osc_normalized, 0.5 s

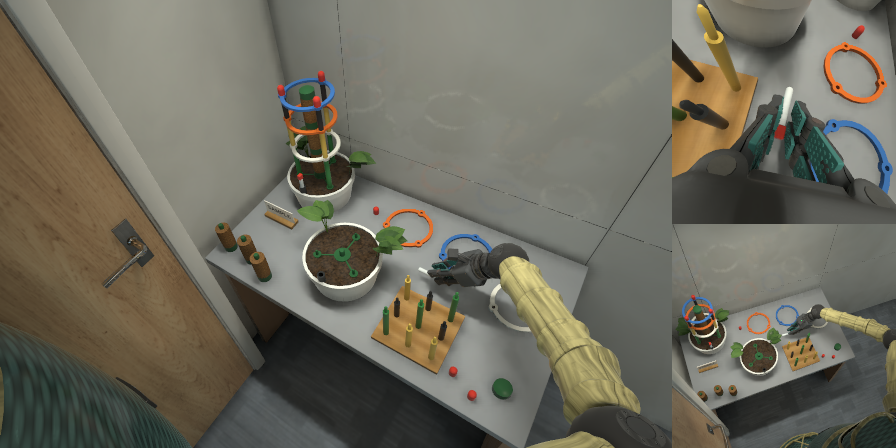R 833 -212 71, 7 65 -76, 99 -11 0, 14. Base. Camera 206 -347 1051, 52 38 -77, 49 -87 -10

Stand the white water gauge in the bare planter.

[0.003, -0.014, 0.752, -0.470, 0.036, 0.004, 0.86, 0.000, 0.000, 0.000]
